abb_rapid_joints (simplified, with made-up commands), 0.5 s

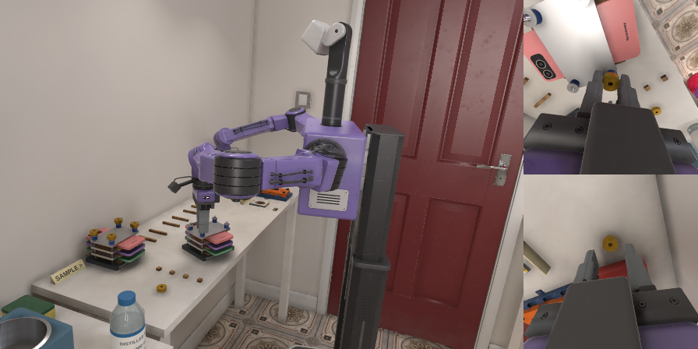R joints 115 73 48 96 -60 -86 -17, 486 -438 54, 0 0 -100, 88 -48 0, 40. L joints 101 56 75 125 -59 -98 -56, 404 175 105, 0 0 -100, -43 90 0, 24. Torso joints 739. Base. Camera 123 1192 566, 11 -96 -27, -99 -13 6
T_ROB_R: MoveAbsJ [115.4,73.1,48.4,96.2,-59.8,-85.6,-16.6], v10, fine, tool0;
T_ROB_R: g_MoveTo 39.6;
T_ROB_L: MoveAbsJ [100.6,56.4,75.1,125.5,-59.0,-98.1,-56.0], v10, fine, tool0;
T_ROB_L: g_MoveTo 23.7;
Set_torso [738.9];
Set_base [0.0,0.0,0.0];

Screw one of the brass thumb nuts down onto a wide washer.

T_ROB_R: MoveAbsJ [115.4,73.2,48.4,96.3,-59.9,-85.6,-16.6], v10, fine, tool0;
T_ROB_L: MoveAbsJ [92.5,57.4,83.5,125.6,-59.3,-103.3,-126.3], v80, fine, tool0;
T_ROB_L: g_MoveTo 19.6;
